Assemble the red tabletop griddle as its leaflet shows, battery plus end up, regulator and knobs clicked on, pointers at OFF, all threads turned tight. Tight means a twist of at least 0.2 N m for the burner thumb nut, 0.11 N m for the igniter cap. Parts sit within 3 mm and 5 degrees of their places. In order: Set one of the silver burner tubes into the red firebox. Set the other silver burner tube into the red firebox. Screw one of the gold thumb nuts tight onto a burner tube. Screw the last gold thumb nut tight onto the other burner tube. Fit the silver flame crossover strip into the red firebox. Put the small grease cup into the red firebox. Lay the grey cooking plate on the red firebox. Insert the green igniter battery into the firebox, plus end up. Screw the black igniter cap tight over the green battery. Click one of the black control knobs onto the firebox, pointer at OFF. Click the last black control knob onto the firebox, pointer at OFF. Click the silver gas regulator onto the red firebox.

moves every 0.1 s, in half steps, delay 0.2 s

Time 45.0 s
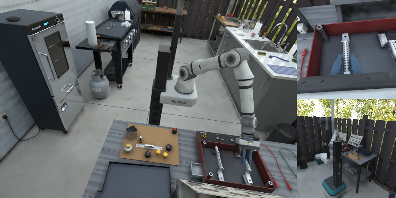C539 R652700359492571430401501513020e628585450

R500506500
R500506500
R500508500
R500508500
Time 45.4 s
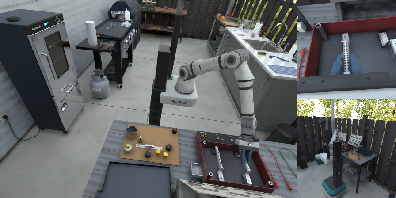C539 R652701358491571430401500513020e629586449

R500508500
R499508502
R499508502
R500508500
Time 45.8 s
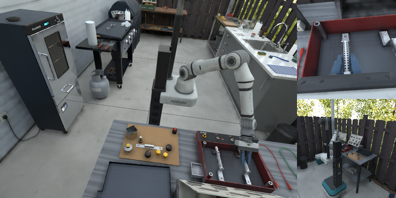C539 R652703358491571430401500513020e629587448

R500508500
R500506500
hold
R500500500
